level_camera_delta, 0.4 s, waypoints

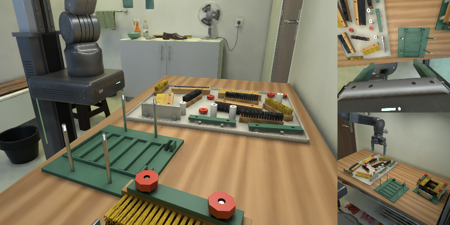R -68 -31 608, 0 100 0, -32 0 -95, 110. Base. Camera 301, 0 38 92, 100 1 0

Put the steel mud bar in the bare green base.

R524642538499499500460
